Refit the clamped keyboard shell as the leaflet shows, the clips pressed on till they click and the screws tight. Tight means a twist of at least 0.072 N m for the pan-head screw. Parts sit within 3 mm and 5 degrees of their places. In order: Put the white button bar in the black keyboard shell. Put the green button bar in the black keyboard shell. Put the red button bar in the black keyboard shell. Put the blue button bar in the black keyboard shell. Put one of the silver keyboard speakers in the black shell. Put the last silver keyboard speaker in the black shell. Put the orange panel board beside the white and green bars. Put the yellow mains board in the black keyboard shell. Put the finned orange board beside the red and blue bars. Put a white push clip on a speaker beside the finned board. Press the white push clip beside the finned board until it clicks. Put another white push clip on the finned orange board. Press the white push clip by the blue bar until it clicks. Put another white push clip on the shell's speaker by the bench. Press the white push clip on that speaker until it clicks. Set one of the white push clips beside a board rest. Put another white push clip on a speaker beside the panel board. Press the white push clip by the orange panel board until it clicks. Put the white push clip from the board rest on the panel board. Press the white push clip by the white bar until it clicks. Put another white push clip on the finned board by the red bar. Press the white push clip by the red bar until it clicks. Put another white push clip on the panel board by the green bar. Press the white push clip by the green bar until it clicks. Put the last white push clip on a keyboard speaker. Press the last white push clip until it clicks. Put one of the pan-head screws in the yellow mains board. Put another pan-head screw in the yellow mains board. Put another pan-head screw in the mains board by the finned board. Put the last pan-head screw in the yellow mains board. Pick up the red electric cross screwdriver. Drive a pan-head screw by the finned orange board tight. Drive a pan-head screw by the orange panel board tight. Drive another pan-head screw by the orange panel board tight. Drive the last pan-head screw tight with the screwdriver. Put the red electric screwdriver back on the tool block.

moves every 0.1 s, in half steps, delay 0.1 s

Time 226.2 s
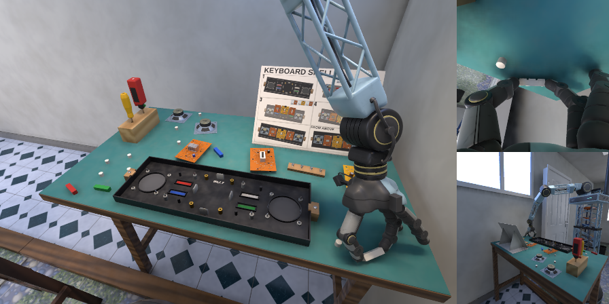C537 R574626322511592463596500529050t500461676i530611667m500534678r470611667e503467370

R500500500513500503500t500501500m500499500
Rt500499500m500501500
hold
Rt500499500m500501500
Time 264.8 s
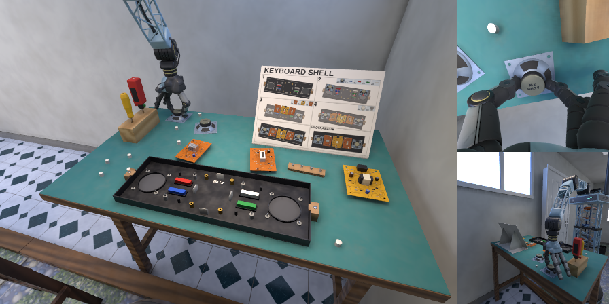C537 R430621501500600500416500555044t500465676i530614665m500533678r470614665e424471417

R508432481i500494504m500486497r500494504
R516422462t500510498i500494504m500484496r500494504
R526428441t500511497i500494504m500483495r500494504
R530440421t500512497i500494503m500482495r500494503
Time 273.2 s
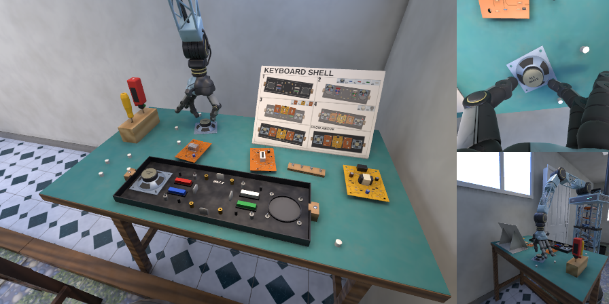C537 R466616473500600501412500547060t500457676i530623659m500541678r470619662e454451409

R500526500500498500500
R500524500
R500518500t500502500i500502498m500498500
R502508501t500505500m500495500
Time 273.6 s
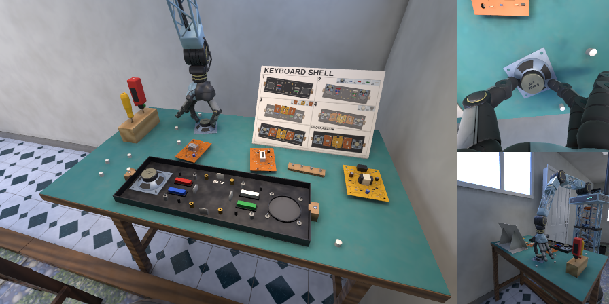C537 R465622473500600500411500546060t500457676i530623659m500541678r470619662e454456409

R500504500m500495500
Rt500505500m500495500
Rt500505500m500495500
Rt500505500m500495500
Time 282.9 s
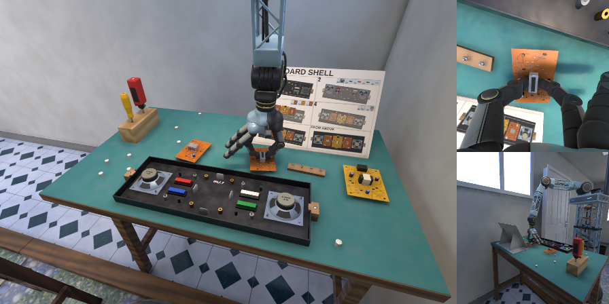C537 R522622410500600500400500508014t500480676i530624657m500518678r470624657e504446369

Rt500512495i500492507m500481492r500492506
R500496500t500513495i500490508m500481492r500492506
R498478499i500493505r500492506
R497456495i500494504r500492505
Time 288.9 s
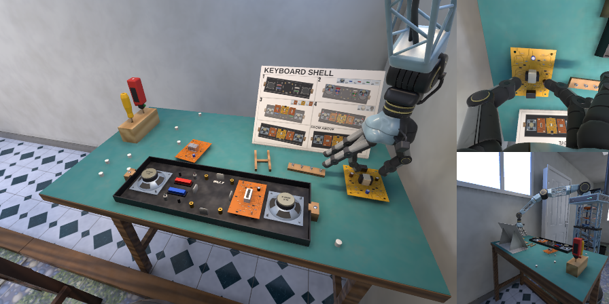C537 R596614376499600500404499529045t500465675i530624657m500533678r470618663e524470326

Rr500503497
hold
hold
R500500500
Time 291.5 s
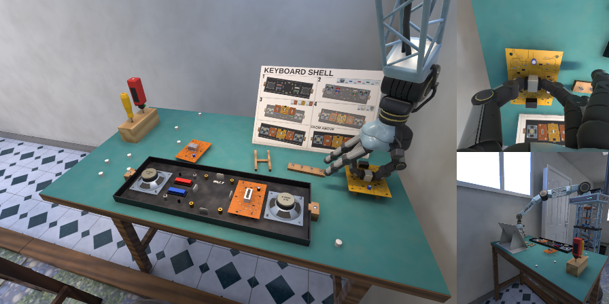C537 R594614376500600500404500529028t500473675i530612667m500524677r470609669e525464325

R414452494i500492505r500492504
R401464494i500492505r500493504
R397474493i500492504r500493503
R394480493i500493503r500494503
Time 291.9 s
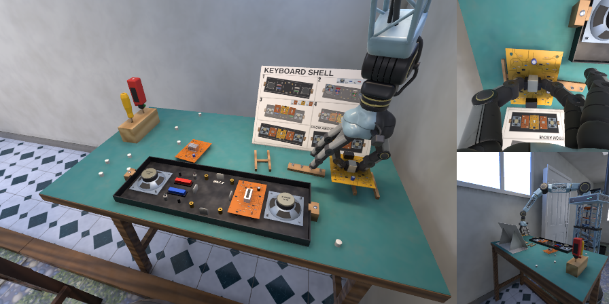C537 R575605375501600501404501529028t500473675i530602673m500524677r470601674e524441327

R393484494
R394486496i500496502r500497501
R394488496
R394492496
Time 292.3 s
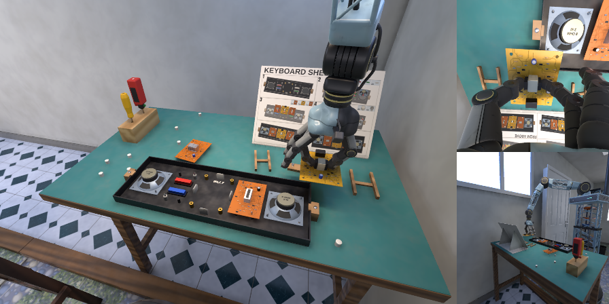C537 R552602373501600501404501529028t500473675i530596676m500524677r470595676e518427335

R393494494
R393494494
R394496496499498502500
R396498494
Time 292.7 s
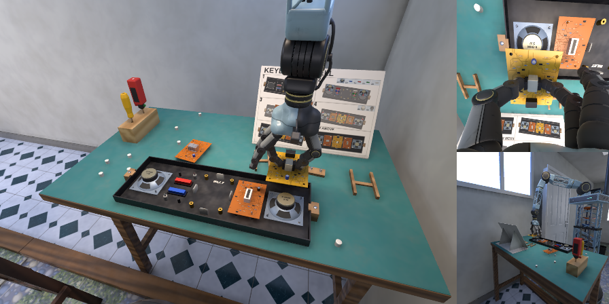C537 R529601372500600501404500529028t500473675i530594677m500524677r470594676e509419350

R396500494
R393502494
R393506494
R394512496
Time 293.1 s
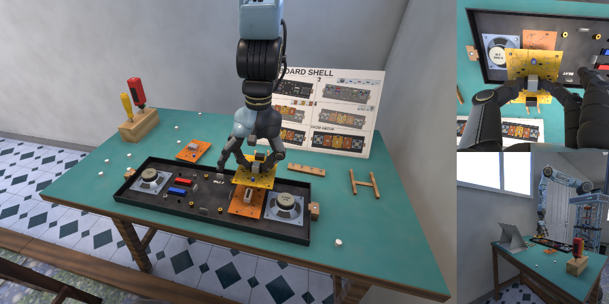C537 R505601370500600500404500528028t500473675i530594677m500524677r470594676e496416370

R396518494
R406528495
R421542495
R446548497e465556549
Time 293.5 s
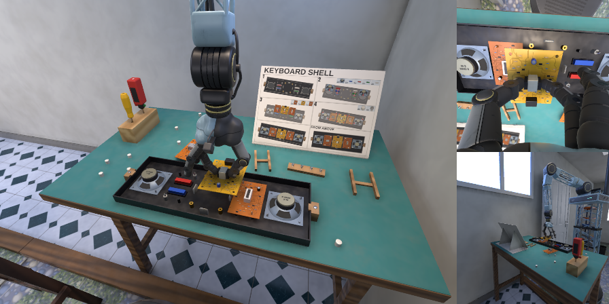C537 R484606369500600500404500529028t500473675i530594677m500524677r470594676e481424388

R476548498e485554527
R493534499e500538510
R498514499
hold
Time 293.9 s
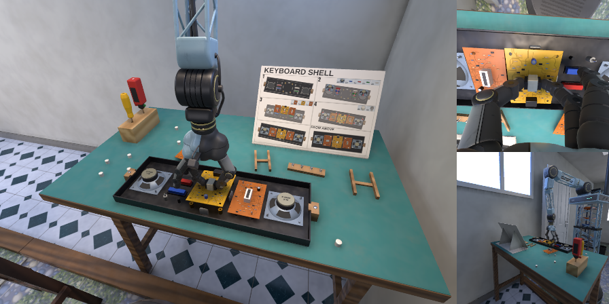C537 R479615369500600500404500529028t500473675i530594677m500524677r470594676e479432392

hold
hold
hold
R502498501
hold
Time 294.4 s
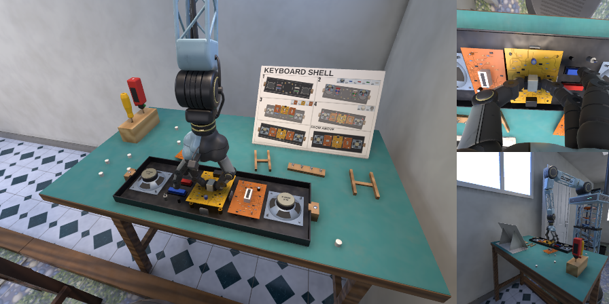C537 R479615369500600500404500528028t500473675i530594677m500524677r470594676e479432392

hold
hold
R499508502506500499500
R499518502508502499500
R498522499
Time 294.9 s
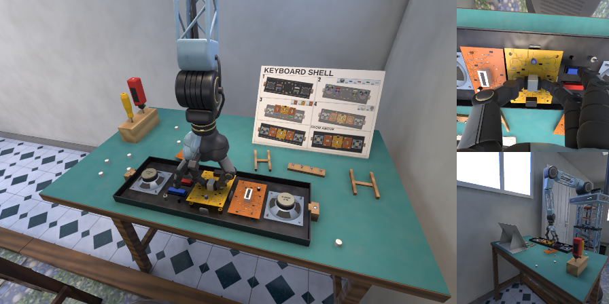C537 R479616369500600502404499529028t500473675i530594677m500524677r470594676e480434392

R498520499t500511497m500484495
R500510500t500504499m500494499
R500504500t500499500m500501500
hold
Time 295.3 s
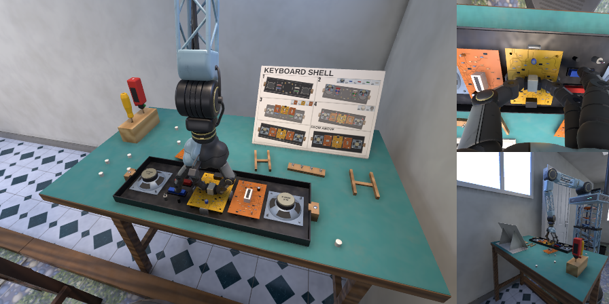C537 R479619369500600503404499529029t500472676i530594677m500525678r470594676e480437392

Rt500499500m500501500
Rt500499500
Rt500498500m500502500
Rt500498500
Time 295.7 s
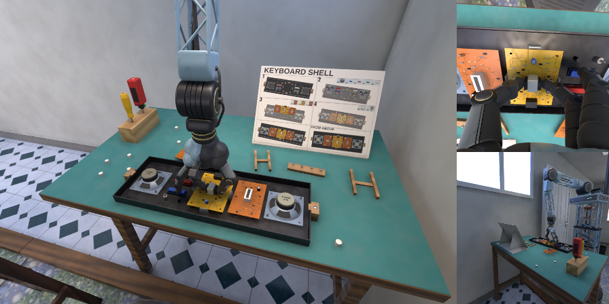C537 R479620369500600503404499529034t500470676i530594677m500527678r470594676e480438392

Rt500498500
R500496500t500499500i500509496m500501500r500509496
R500478500i500517491m500501500r500519490
R499458502500502500500t500499500i500517490m500502500r500520489
R495444512500514500500t500495500i500516489m500506500r500517488
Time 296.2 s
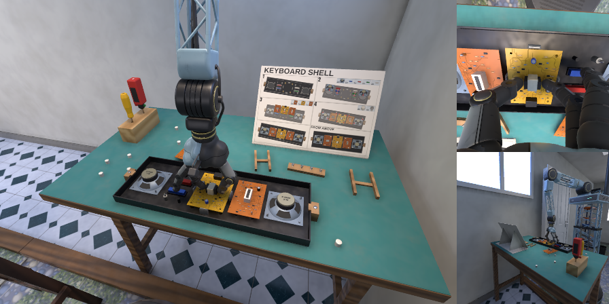C537 R479617369500600503404499529037t500469676i530606671m500529678r470607670e480433391

R491442521500528500500i500515489r500512490
R491454524500534500500i500512491r500509493
R492468522500536500500r500506495
R493476521499538502500
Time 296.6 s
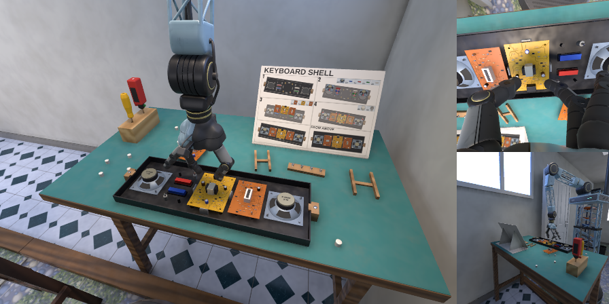C537 R477606373501600504413499548046t500464676i530623658m500534678r470623658e478421389

R493480521499538502500i500501499r500501499
R493482521500538500500
R492486519500536500500
R492488519500536500500
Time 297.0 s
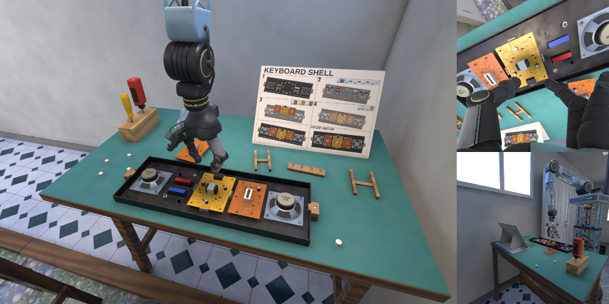C537 R476601378502600503430499572047t500464676i530623658m500534678r470624657e477417388

R492488522500536500500i500502498
R492488522500536500500
R492490522500538500500
R492492522500538500500
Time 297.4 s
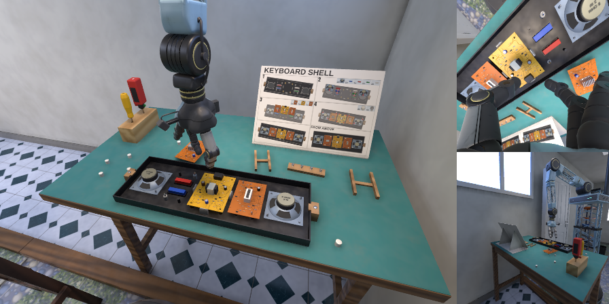C537 R474599382503600502453500588047t500464676i530623659m500534678r470624657e474414389

R492492522502536501500
R491492524502536501500
R492494522500536500500
R491494524499536502500
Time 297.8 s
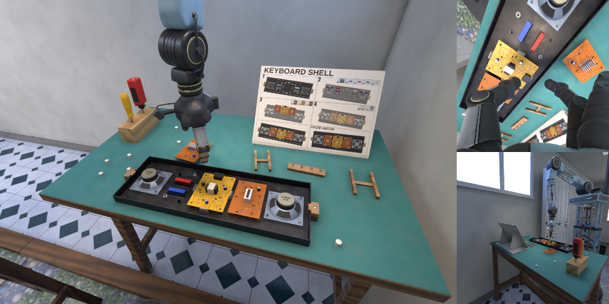C537 R472597387503600501480499598047t500464676i530623659m500534678r470624657e472412390

R491494524499536502500
R494494523500538500500
R494496523500538500500
R491498524500536500500
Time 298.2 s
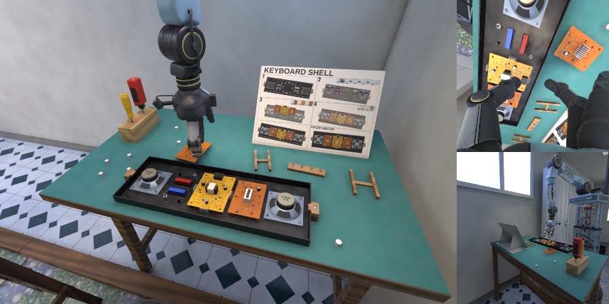C537 R470596392502600500509500600047t500464676i530623659m500534678r470624657e468411392

R489498522500536500500
R491496524502536501500
R492496525502536501500
R494498523500536500500
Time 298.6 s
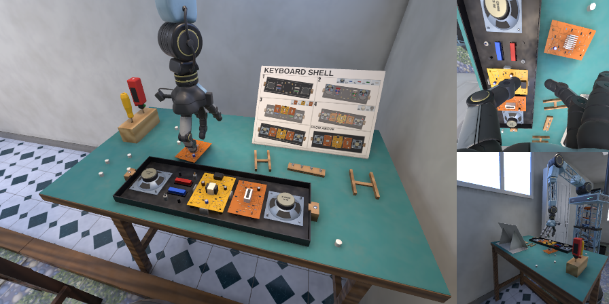C537 R468595397502600500536500593047t500464676i530623659m500534678r470624657e465410394

R491500524500536500500
R491500524500538500500
R492500522500538500500
R492500522500536500500
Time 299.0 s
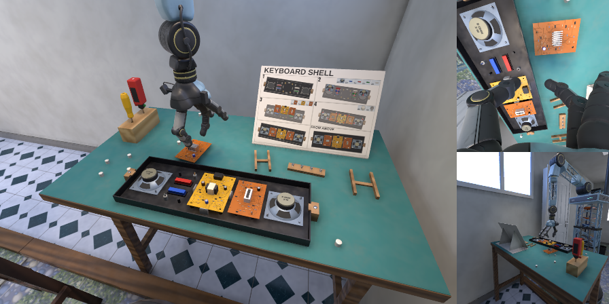C537 R467595403502600499561500579047t500464676i530623659m500534678r470624657e460411397

R491502524502536501500
R490502525502536501500
R492502525500536500500
R491504524500536500500
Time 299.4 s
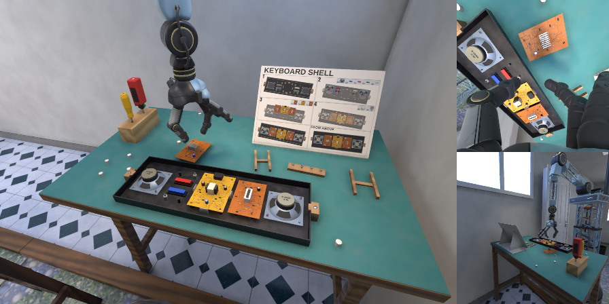C537 R465596408501600499581500559047t500464676i530623659m500534678r470624657e455411400

R491506524501536498500
R494506523501536498500
R493506521500538500500
R492508522502538501500e466512519
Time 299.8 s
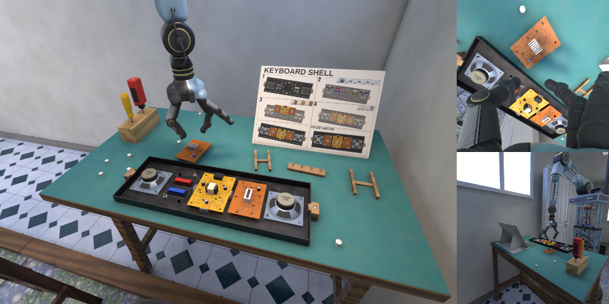C537 R463597413501600499594500534047t500464676i530623659m500534678r470624657e448414404

R491510524502536501500e466514519
R493512521500536500500e468516517
R493514521500536500500e468518517
R495514519501536498500e468518517
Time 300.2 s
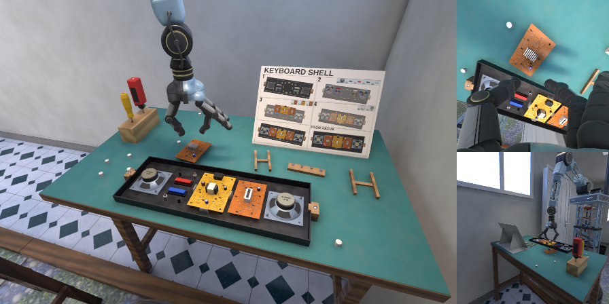C537 R461600418500600499600500505047t500464676i530623659m500534678r470624657e441417408

R492516519501536498500e468520517
R492520522500536500500
R492524522500536500500
R491532524501536498500
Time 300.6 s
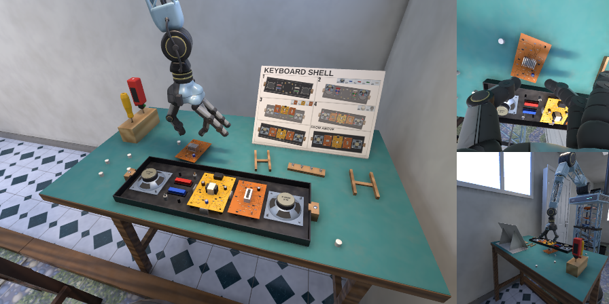C537 R460604422499600499597500478047t500464676i530623659m500534678r470624657e432423412

R491542524501532498500
R496546517501522498500
R495544509500510500500
R499526502
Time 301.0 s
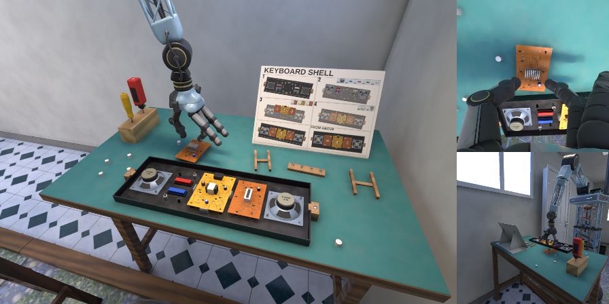C537 R458613426500600499591500458047t500464676i530623659m500534678r470624657e428433415

hold
hold
R500500500
hold
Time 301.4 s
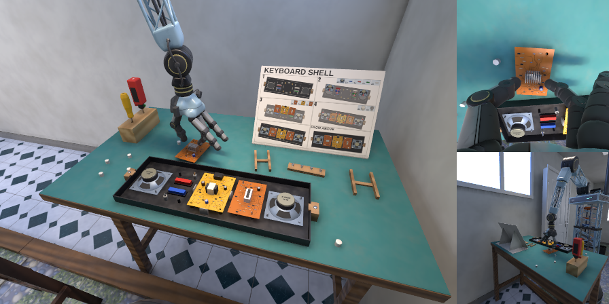C537 R458615426500600499591500458047t500464676i530623659m500534678r470624657e428434415

hold
R500514500502502501500
R500526500
R501530498501500498500
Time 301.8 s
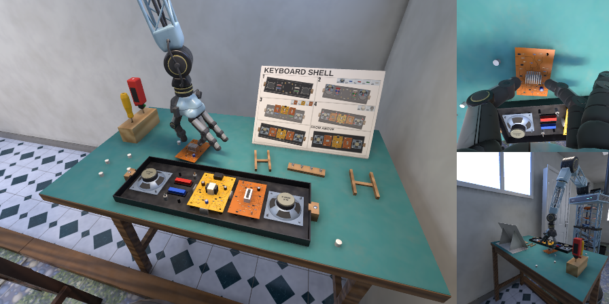C537 R458617426499600500590500457047t500464676i530623659m500534678r470624657e431437415

R501526498501500498500t500502500i500502498m500499500
R498516499t500505500m500496500
R500506500
Rt500505500m500496500
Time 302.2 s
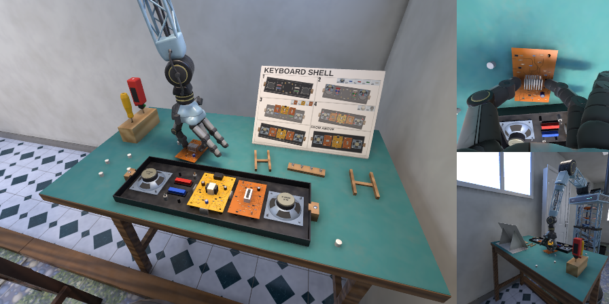C537 R458622426500600500590500457043t500466676i530622659m500532678r470624657e433440415

R500500500t500505500m500496500
Rt500505500m500496500
Rt500505500m500496500
Rt500501500m500499500
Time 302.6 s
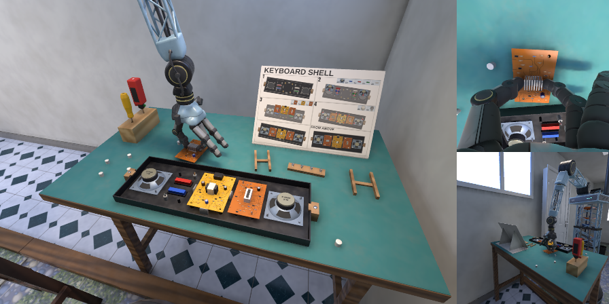C537 R458622426500600500590500457033t500472676i530622659m500528678r470624657e434440415

Rt500504499i500501499m500492498r500498502
Rt500509497i500497502m500484495r500493506
Rt500513495i500493505m500479493
R500496500i500492506m500481493r500492506
R501478498t500514496i500495504m500480494r500492506
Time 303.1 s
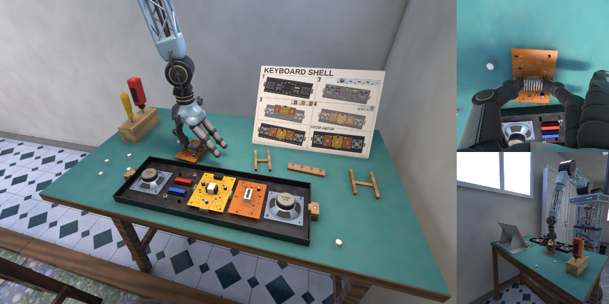C537 R458622426500600500590500457030t500473675i530613667m500526678r470618662e434440415

R499456494i500498501m500480493r500492506
R498440475500498500500r500492505e509436486
R496434455500496500500i500499500r500492505e537426474
R497452453500496500500i500495503r500492505
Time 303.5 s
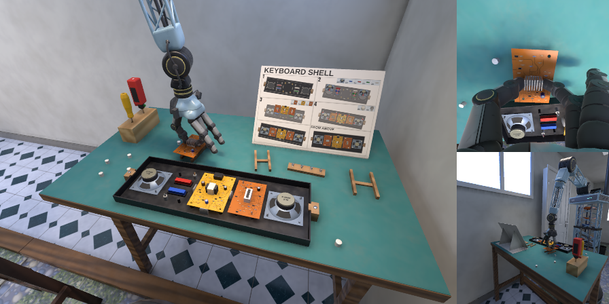C537 R457612423500600500591500458030t500473676i530608670m500527678r470608669e438427411

R498476462499496502500i500493504r500492505e557470472
R497488466499496502500i500493504r500492504e564482470
R494490466499496502500e587486458
R495488462i500496502
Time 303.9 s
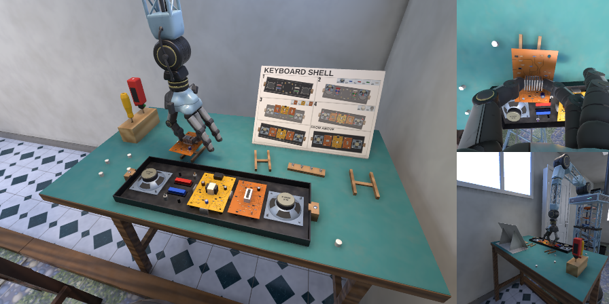C537 R457606415500600500592500461030t500473676i530602673m500527678r470599675e455421403

R500486466500498500500r500497501
R497488453500496500500e571494455
R491490433499492502500i500498501r500498501e572496451
R491490417500492503500e572500448
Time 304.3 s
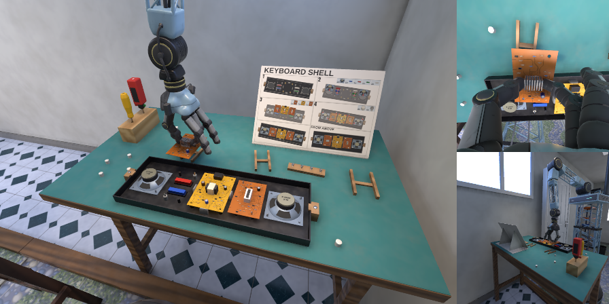C537 R456603406501600500593499464030t500473676i530599675m500527678r470595676e473420392

R493498406502492501500e574512445
R488514402500490500500e583536441
R488534415500492500500
R492550431499496502500
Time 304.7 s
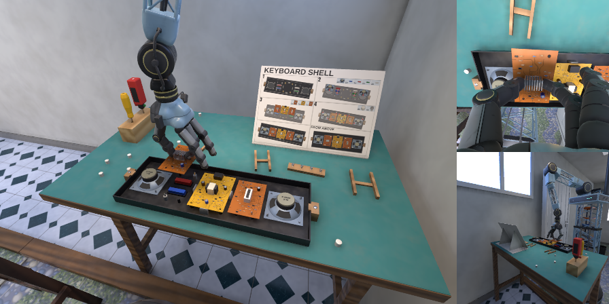C537 R454604385501600500595500470030t500473676i530598675m500527678r470595676e490427380

R496552461499498502500
R499542486
R498524499
hold
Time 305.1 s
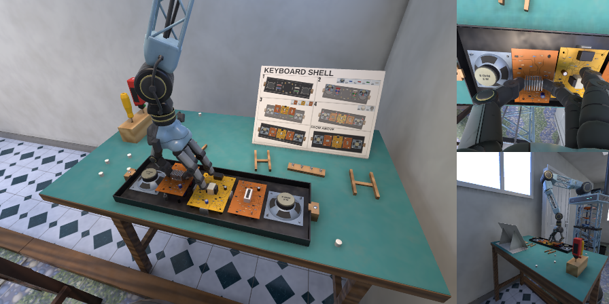C537 R453614378500600500596500472030t500473676i530598675m500527678r470595676e496438378

hold
hold
R500506500
R498512499501500498500
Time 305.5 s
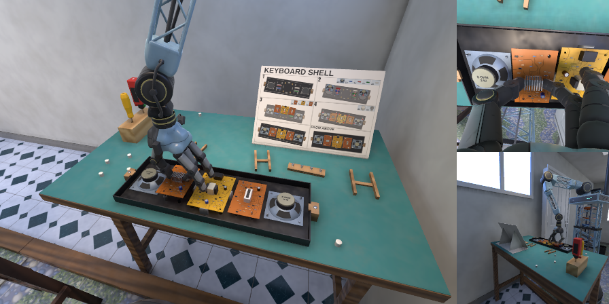C537 R453615378500600500596500472030t500473676i530598675m500527678r470595676e496438378

R498516499
R500514500
R502514501
R500512500t500510497i500499500m500484495
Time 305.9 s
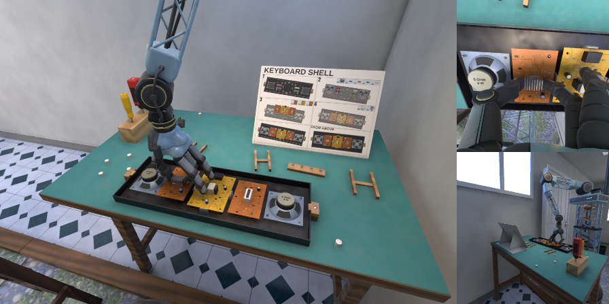C537 R453618378500600500596500472030t500473676i530598675m500527678r470595676e496442377

R500508500t500503499m500495499
R500502500t500499500i500501500m500501500
Ri500501500
Rt500499500
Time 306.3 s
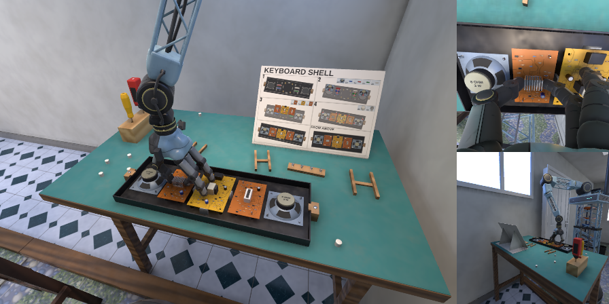C537 R453620378501600500596500472034t500471676i530598675m500529678r470595676e496443377

Rt500499500m500501500
Rt500497500m500502500
Rt500497500m500503500
hold
R500496500t500498500i500513492m500501500r500515492
R500480500t500498500i500519488r500519489
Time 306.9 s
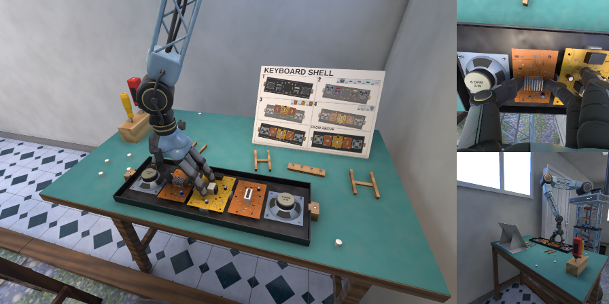C537 R453619378501600500596500472040t500468676i530600674m500532678r470598675e497443377

R496460502t500502500i500525483m500498500r500527482
R477444509500498500500t500505500m500495500
R457440521500492500500
R433448533500484500500t500505500m500495500
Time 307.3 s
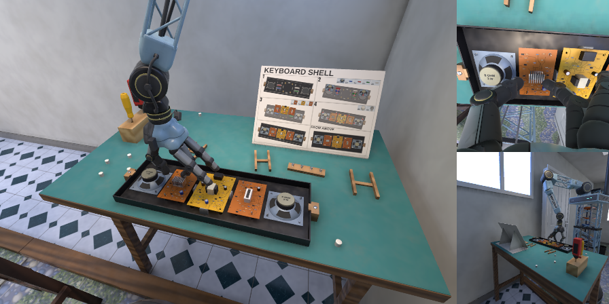C537 R448608381501600501597500474033t500471676i530623658m500528678r470624658e492432380

R416460542500476500500m500495500
R408476546500470500500t500503499i500500501m500495499
R404486547497468500500t500501500i500501500m500499500
R404494547497468500500t500502500m500498500e389488571
